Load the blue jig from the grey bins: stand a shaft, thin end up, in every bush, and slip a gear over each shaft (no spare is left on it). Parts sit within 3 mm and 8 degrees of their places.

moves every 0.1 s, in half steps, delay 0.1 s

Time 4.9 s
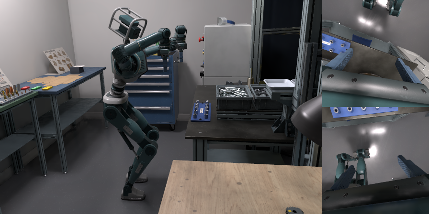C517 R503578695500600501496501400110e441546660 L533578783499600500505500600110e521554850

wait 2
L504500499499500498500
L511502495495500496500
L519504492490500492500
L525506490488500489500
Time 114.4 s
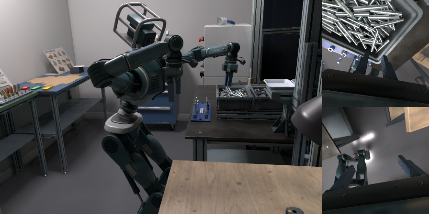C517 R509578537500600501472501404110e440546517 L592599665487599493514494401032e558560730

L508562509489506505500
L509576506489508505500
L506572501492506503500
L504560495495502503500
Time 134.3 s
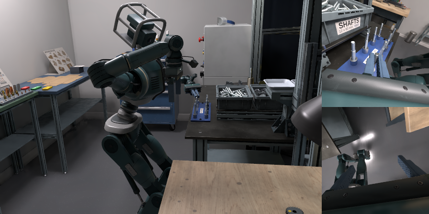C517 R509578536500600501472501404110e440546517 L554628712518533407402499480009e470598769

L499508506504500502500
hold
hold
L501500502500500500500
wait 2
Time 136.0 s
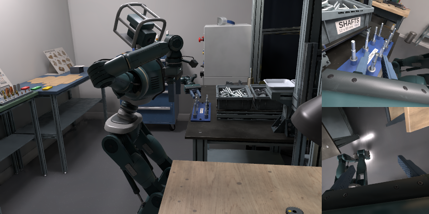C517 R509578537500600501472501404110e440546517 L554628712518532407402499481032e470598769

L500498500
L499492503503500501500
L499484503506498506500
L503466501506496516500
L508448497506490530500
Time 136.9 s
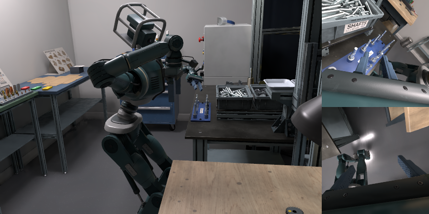C517 R509578537500600501472501404110e440546517 L558612712513551415421454460032e477583774

L539454493518452584500e568448512
L544458494520448583500e575460507
L549466494522444579500
L553470493523440576500
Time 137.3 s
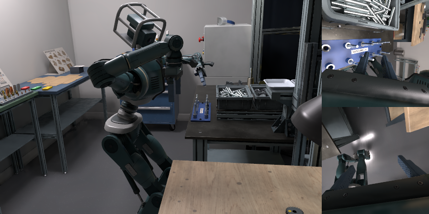C517 R509578536500600501472501404110e440546517 L566604711507567426470430435032e489575776

L555476492524438571500
L558480492526434567500
L559484491531430564500
L561488490533428560500
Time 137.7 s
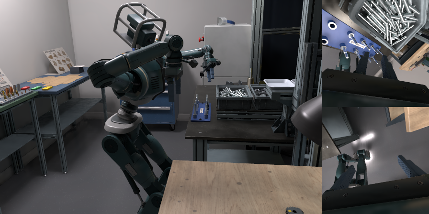C517 R509578537500600501472501404110e440546517 L579599709498583444546451426032e514570771

L562492492532426555500
L563496494534422550500e587482451
L563498494537420545500e586478445
L562498492538420539500e576472441
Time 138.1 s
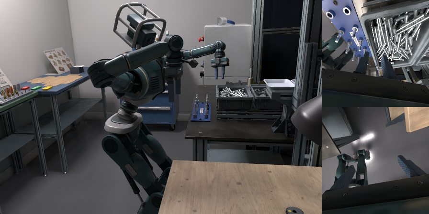C517 R509578537500600501472501404110e440546517 L591598708491592461588488453032e529568764

L560502493538422535500
L556502494536426529500
L543502495530444519500
L527500497519464511500
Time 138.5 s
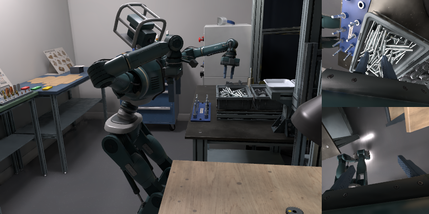C517 R509578536500600501472501404110e440546517 L604598706484597480598517507032e545563751

L512502499511482505500
L503502501503494501500
hold
hold
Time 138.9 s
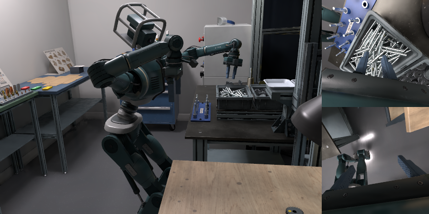C517 R509578536500600501472501404110e440546517 L606598706483597485596520520032e549561746

L506514506502498506484
L512532514505496511500
L511556517507496517500
L504572517508494519500
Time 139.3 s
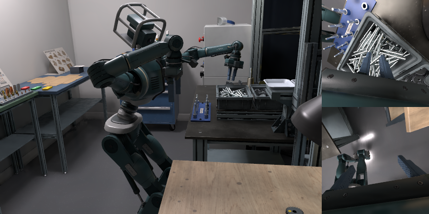C517 R509578536500600501472501404110e440546517 L608602708478597487594524522018e550562744

L497570509507496514500
L491556504506498508500
L490536500
L494520499
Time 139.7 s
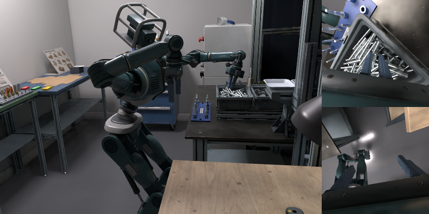C517 R509578536500600501472501404110e440546517 L606616710469595490591533526016e553567741

L497508499
L500502500500500500484
L500500500
hold
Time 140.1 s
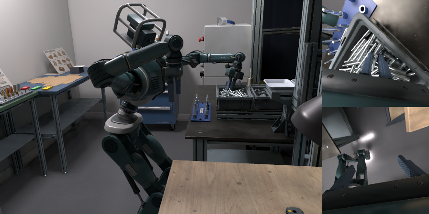C517 R509578537500600501472501404110e440546517 L606618710469595490591532526013e553568742

hold
hold
L499500506
L496494512503500501500
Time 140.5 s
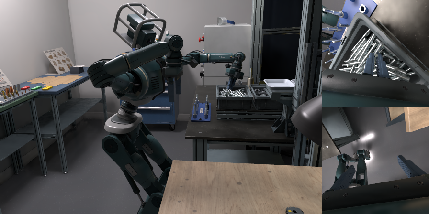C517 R509578536500600501472501404110e440546517 L606617710469595490591532526009e553568742

L493484519
L493472522504500502500
L494458516503500501500
L495450511502502499500
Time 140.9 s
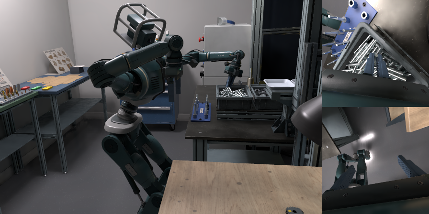C517 R509578537500600501472501404110e440546517 L605612714468595493591532527008e551566743

L495448511498512497500
L496450508491528494500e490470507
L494454506483550490500e486470512
L492456506477570484500
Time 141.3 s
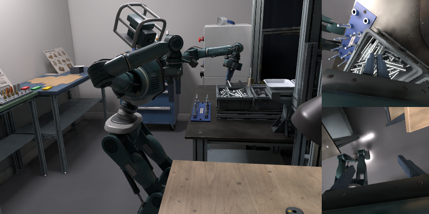C517 R509578536500600501472501404110e440546517 L604601715472596493596529505008e549560745

L487460506476582482500
L483464504477588480500
L478468503478586478500
L475474502482580481500
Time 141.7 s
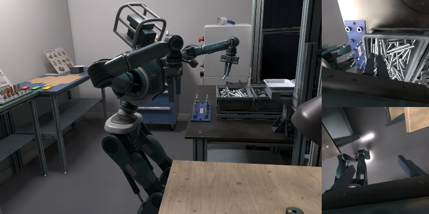C517 R509578536500600501472501404110e440546517 L600593716481598491582511444008e544560751

L479480502485562486500
L487488502492542491500
L494494502497520495500
L497498499499506498500
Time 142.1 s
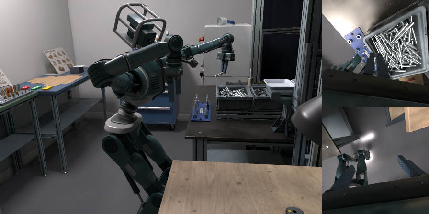C517 R509578537500600501472501404110e440546517 L597590717486598490560501420008e541560754

L500500500
hold
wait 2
L492500503492512496500
L482500505485526488500
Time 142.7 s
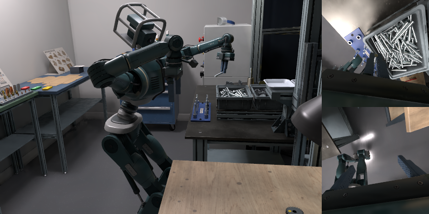C517 R509578537500600501472501404110e440546517 L597590717486598490559500419008e541560754

L467500512474544479500
L457502515465560470500
L452508518463568460500
L452514518464572454500
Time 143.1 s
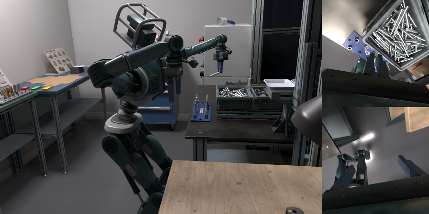C517 R509578536500600501472501404110e440546517 L591591719495597475531478407008e530565763

L453520517468572449500
L458528514469568444500
Re500500500 L463536510473564439500e394532526
L471544510477562434500e402536516
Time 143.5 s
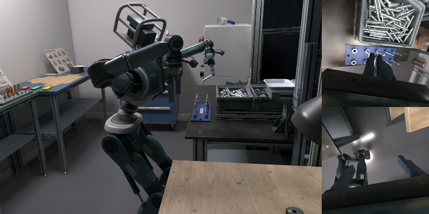C517 R509578537500600501472501404110e440546517 L580596723513585448463456419008e502573774

L479548505481560429500e415538507
L485552503484554426500
L489554502487544431500
L494556502491534443500
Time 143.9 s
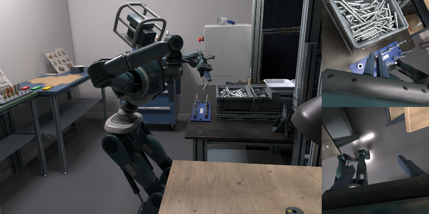C517 R509578537500600501472501404110e440546517 L576605723526568431420475446008e489579775

L497554499494522463500
L497550499499512481500
L498536501500504493500
L499522503
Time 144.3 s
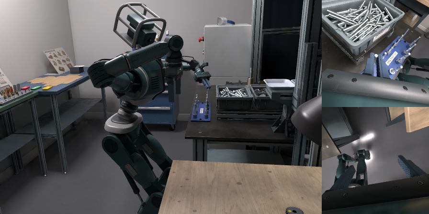C517 R509578537500600501472501404110e440546517 L575617724531556423408498462008e483584774

hold
L500502500
hold
hold
L499502498
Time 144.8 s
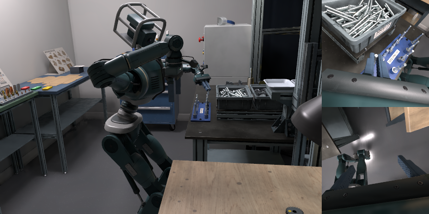C517 R509578537500600501472501404110e440546517 L575619724531555423408499462008e483584774

L499504498499500498500
L500504500497500499500
L500504500497500499500
L500506500
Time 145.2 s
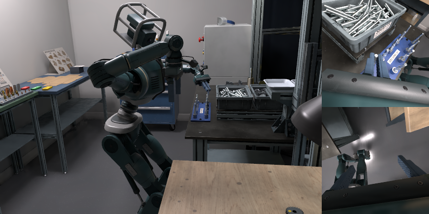C517 R509578537500600501472501404110e440546517 L575620724532554422408499462008e483584774

L500506500
L500506500
L500506500e502508499
L500506500
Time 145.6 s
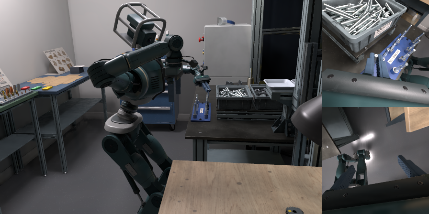C517 R509578537500600501472501404110e440546517 L575622724532554422408499462008e483585774

L500504500
L501504497
L503504493
L500500500
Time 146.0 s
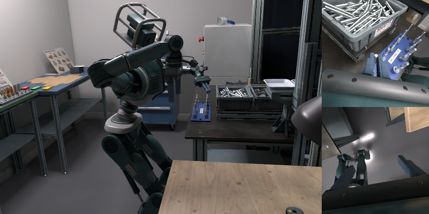C517 R509578537500600501472501404110e440546517 L575622724532554422408499462008e483585774

hold
hold
hold
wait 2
L496498505491500497500
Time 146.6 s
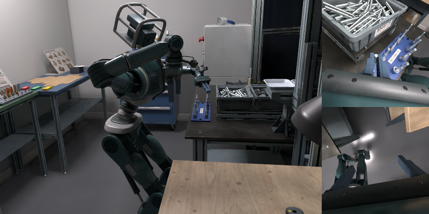C517 R509578536500600501472501404110e440546517 L575622724532554422408499462008e483585774

L493498512483500492500
L493500514480500492500
L495500513481500493500
L495500513484500494500
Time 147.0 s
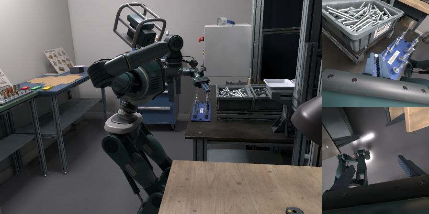C517 R509578537500600501472501404110e440546517 L574622726534543416408499462008e480590773

L493500512487500495500
L495504511491500497500
L496504508
L497504507
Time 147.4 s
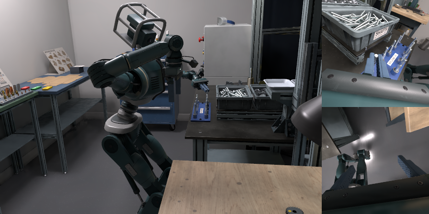C517 R509578536500600501472501404110e440546517 L573622728536532412408500462008e479593772

hold
hold
hold
L498504501
L499508498505500504500
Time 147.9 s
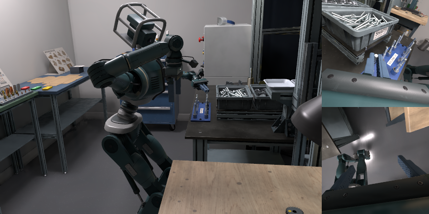C517 R509578536500600501472501404110e440546517 L573622728536532412408500462008e479593772

L499510496
L501510497
L499510498
L498510501
